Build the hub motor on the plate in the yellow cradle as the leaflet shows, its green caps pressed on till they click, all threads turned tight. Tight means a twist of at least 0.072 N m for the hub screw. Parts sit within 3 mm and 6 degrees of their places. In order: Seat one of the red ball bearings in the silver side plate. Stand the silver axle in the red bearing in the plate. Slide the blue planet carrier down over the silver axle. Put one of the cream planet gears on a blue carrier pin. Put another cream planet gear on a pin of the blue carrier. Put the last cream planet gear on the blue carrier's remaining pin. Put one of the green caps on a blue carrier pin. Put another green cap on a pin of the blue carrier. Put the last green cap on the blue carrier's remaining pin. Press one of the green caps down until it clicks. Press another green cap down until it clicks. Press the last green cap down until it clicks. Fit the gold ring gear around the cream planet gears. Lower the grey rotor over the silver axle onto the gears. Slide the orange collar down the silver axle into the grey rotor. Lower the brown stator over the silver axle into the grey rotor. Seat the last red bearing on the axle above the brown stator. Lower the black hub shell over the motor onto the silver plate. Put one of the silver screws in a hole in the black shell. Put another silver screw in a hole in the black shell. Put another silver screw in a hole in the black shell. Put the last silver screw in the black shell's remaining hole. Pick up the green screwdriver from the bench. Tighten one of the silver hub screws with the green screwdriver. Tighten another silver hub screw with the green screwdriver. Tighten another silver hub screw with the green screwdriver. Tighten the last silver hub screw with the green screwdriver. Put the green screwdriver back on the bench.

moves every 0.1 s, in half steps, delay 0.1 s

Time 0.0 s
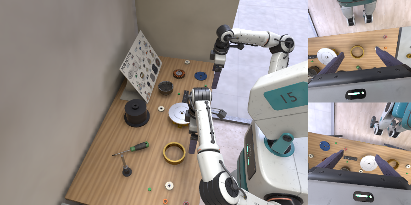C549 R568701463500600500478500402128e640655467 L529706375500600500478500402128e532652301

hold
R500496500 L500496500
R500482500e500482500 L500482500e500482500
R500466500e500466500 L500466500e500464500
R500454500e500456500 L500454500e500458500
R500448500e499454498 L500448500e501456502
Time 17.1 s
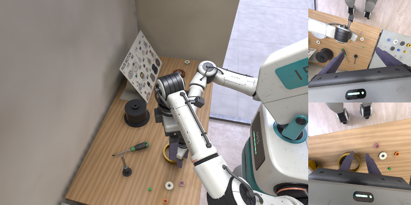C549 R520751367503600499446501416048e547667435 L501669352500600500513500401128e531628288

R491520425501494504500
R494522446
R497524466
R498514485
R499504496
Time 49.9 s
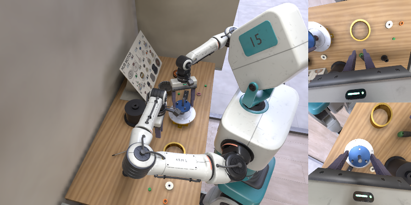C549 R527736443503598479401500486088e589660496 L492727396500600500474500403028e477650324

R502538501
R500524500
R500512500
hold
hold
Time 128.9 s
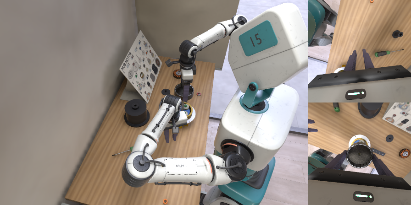C549 R526706445500600500500500600100e589639487 L506727387500600500403500474025e476652318

R502508501
R502518501
R500520500
R500514500
R501506498
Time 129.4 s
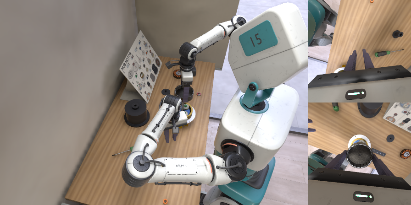C549 R526710445500600500500500600100e588641488 L506727387500600500403500474025e476652318

hold
R500498500
hold
R500500500
R500512500
R502528501
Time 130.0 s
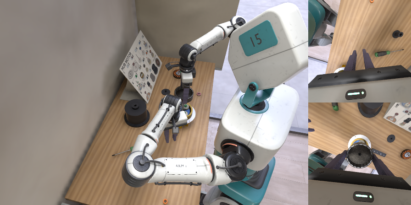C549 R526712445500600500500500600100e588641488 L506727387500600500403500474025e476652318

R502544501
R500556500
R500560500e489520503
R500558500e491520504
R500546500e491518504
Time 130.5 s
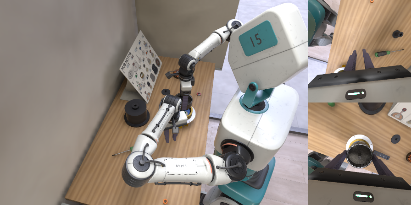C549 R526725445500600500500500600100e586646490 L506727387500600500403500474025e476652318

R502532501e493514502 L500500500
R500520500e496508501
R502516501e498508501
R502516501e496504499
R500516500
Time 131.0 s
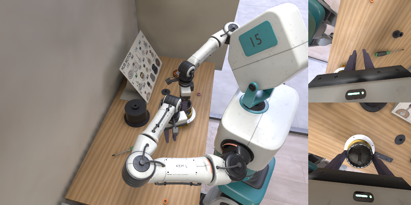C549 R526735445500600500500500600100e584650490 L506727387500600500403500474025e476652318

R500508500
hold
R500500500500500500500
hold
R500502500500500500512
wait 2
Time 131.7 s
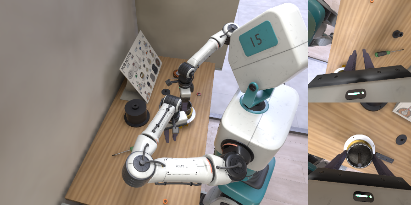C549 R526737445500600500500500600100e584651490 L506727387500600500403500474025e476652318

hold
hold
hold
R500496500 L499500498500500500517
R500480500 L497504482498498499500
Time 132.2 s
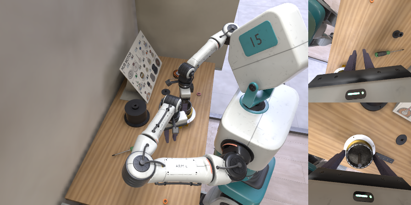C549 R526737445500600500500500600112e584651490 L506727387500600500403500474025e476652318

R502462501 L495510464496496499500
R505452505 L494516446494496498500e507508458
R510452515 L492520431490494497500
R523464535 L489524418486492496500
R535478555 L490528408483490495500
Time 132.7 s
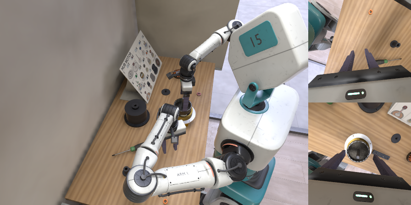C549 R528726448499600500500500600112e588647491 L504731373502600495405500470042e478655308

R543490570 L491532404481488493500
R547500579 L489534404479486492500
R535504584 L489534404477486492500
R520506586e550514516 L490536406477488492500e526528449
R505508588 L489540410479488492500e528526452
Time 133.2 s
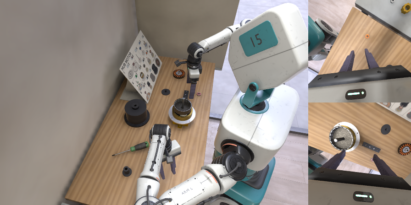C549 R539725469499600500500500600112e606651498 L501740347511597477409501458042e483665290

R492506591 L490542416483488493500
R480506596 L492544429485492494500
R470506593 L494544446489494495500
R469506585 L496540468492496498500
R470506571 L498532483496498499500
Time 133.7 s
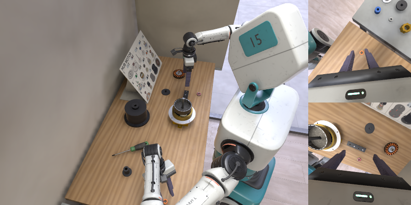C549 R535726494500600499500501600112e610655500 L499752328520592466413501450042e490673278

R473504553 L500516494
R480502536
R489500518 L500500500
R496500505
hold
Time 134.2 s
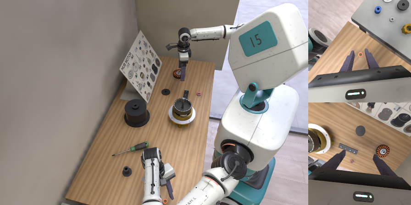C549 R530727505500600499500501600112e605657500 L498756326520592465413500450042e491674277

hold
L497516503
L495532505
L495534503
L500526500
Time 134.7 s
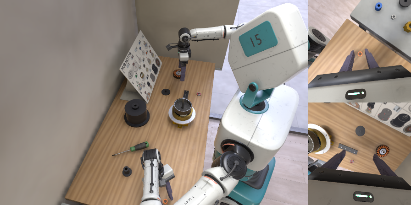C549 R530727505500600500500500600112e605657500 L498760327520591465413500450042e489674279

L500514500500500500500
hold
hold
L500500500500500500460
L500500500500500500460
L500500500500500500460
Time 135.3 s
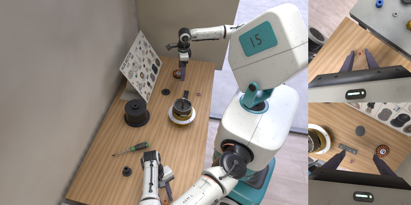C549 R530727505500600500500500600112e605657500 L498763327520591465413500450042e488675280

L500500500500500500467
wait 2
L500498500
L500484500
L501468504
L505454514500498500500
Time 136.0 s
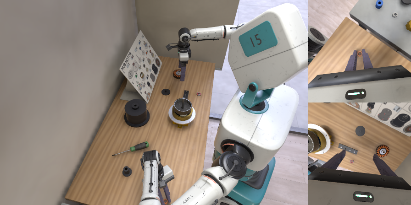C549 R530727505500600500500500600112e605657500 L498761327520591465413500450020e489675280

L507444527500494500500
L511438544498492499500
L514438562498492499500
L518444578501490498500
L522448585501486498500
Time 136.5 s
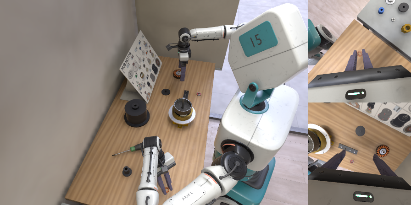C549 R530727505500600500500500600112e605657500 L500746337522591466416499446020e484670286

L523454589501484498500
L523458591500482500500
L524462594502478501500
L524464596502476499500
L524466596502476499500e491470578
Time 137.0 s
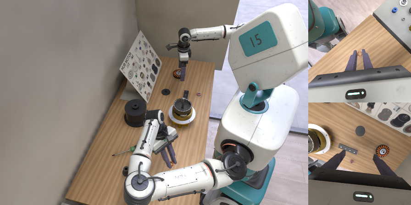C549 R530727505500600500500500600112e605657500 L507733361527591469426499433020e476661309

L524470596500476500500e495470578
L523472598500474500500e500478577
L525472598502474499500e505482574
L525472598502476499500
L523472598502476501500
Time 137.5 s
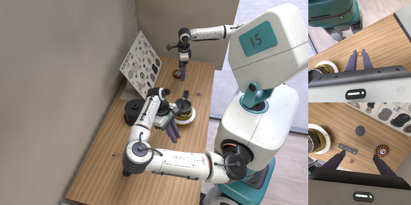C549 R530727505500600500500500600112e605657500 L514724389534591477444499417020e475654331

L523474598502476501500
L523474598502478501500
L523476598500482500500e527486576
L523476598502484501500e533486577
L523476598502486501500e535494576
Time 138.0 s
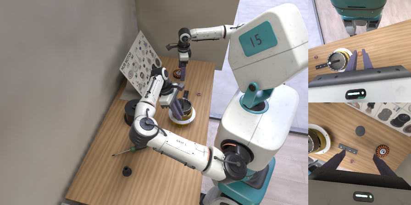C549 R530727505500600500500500600112e605657500 L521717416538591484462499407020e481651353

L522480593502488501500e540498575
L520486584502490501500e540500567
L516492571502492501500e537504556
L510500553502494501500
L507508535
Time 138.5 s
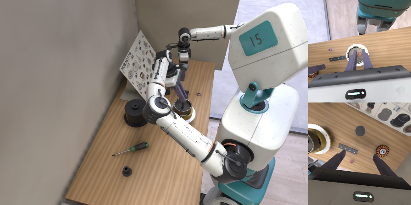C549 R530727505500600500500500600112e605657500 L527712440539591488473500404020e492650373

L503506518
hold
hold
hold
L498510501
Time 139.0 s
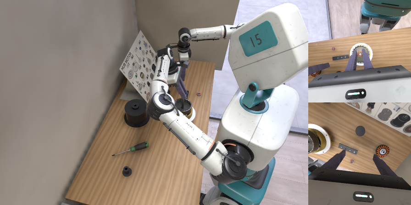C549 R530727505500600500500500600112e605657500 L528713445539591489474500403020e495652377

L498520501
L498522499
L501518498
hold
L500502500
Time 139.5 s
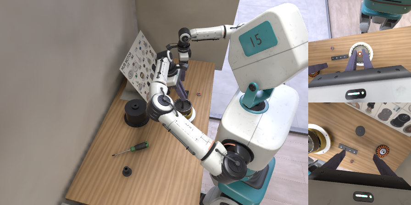C549 R530727505500600500500500600112e605657500 L528717445539591489474500403020e494654377

hold
hold
L500514500
L500532500
L500548500
L500556500e495522503
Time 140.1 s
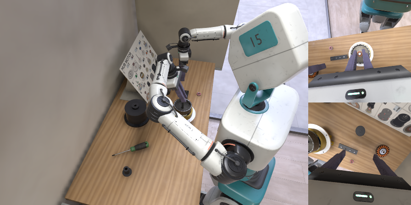C549 R530727505500600500500500600112e605657500 L528720445539591489474500403020e493656377

L500558500e496522505
L502552501e496524505
L500538500500498500500e497518503
L500526500
L500512500
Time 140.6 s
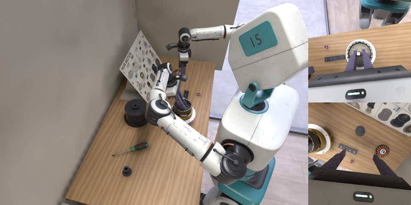C549 R530727505500600500500500600112e605657500 L528735445539591489474500403020e492662378

L500504500
hold
hold
L500502500500500500512
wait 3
L500502500
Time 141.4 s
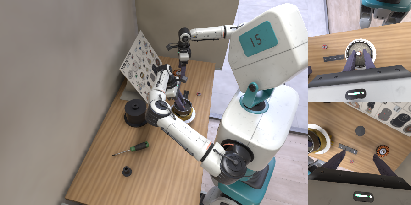C549 R530727505500600500500500600112e605657500 L528736445539591490474500403032e492663378

hold
R499502510500500500460 L500490500
R501508527499500502460 L500470500
R500516544501500504460 L496452501
R500522560500500508500e509510505 L489442503
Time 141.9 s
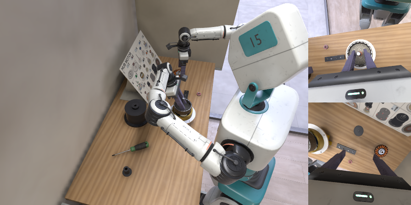C549 R530728509499600500500500600103e605658500 L528732445540591490475500403032e492662378

R500528575499500510460 L472444505499500502500
R499534587501500513472 L448456509501502504500
R499542589502500515500 L424472512502502507500e510490509
R499546587502500515500 L405484515502500509500e514498516
R499546579501500513500 L396494515503500511500e515508521
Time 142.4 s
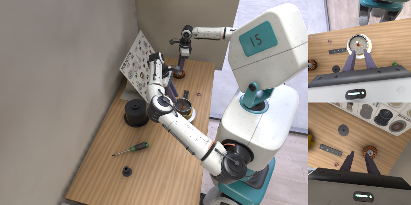C549 R530738531488599500500500600044e607664502 L513720447536593491474500403032e494657378

R498548562501500513500 L397502511503500513500e518512524
R499544541502500509500 L402506500504500516500
R499538525502500507500 L411506484503500518500
R497524510 L422506466505500520500
R499510504 L440504448505500520500
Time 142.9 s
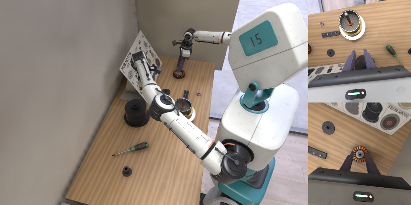C549 R530750543479598500499500600044e606672502 L487721447523597494474500403032e496659381

L459502429505500520500e447456405
L476502415503500518500e455452390
L491504404504500516500
L501506397503500513500
L506510402502500509500
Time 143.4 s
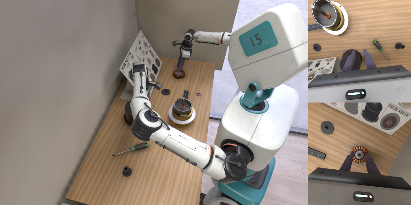C549 R530750544479598500500500600044e606673503 L478722425506600499474501403032e482648354

L507514415500500506500
L505520435499502504500e494494438
L503524457499502502500
L500520477499500502500
L501510490
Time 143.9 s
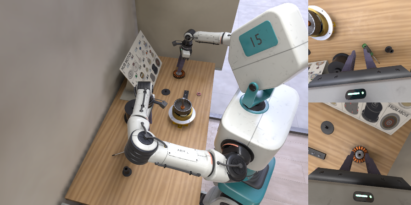C549 R530750544479598500500500600044e606673503 L479726407500600501474501403032e479645333

hold
hold
hold
hold
R499520502
R497538503
